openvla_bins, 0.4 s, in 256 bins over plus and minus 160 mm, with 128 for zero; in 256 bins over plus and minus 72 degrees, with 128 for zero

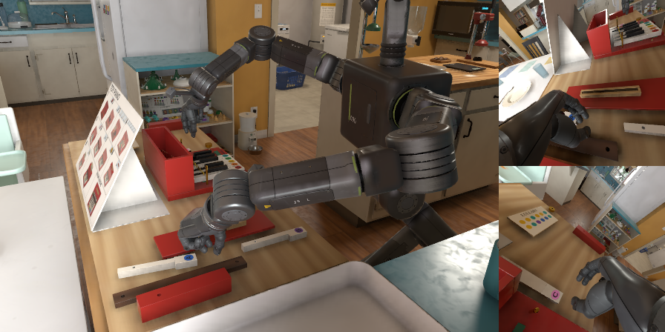R -205 -121 1377, -1 91 42, -45 -38 81, 30, tips 16 24 124, 24 69 125, 6 69 126, -10 40 66, -21 39 60. L -81 172 829, 12 80 59, 83 24 -50, 12, tips 15 -33 124, 24 -60 126, 6 -61 125, -10 -40 67, -21 -39 59. Base. Camera 1416, 1 -91 -42

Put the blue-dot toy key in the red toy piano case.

125 123 131 128 128 128 80 128 128 128 128 128 128 128 128 128 128 128 128 128 128 128 127 124 127 127 131 130 43 128 130 128 128 125 128 128 125 128 128 128 128 128 128 128 128 128 128
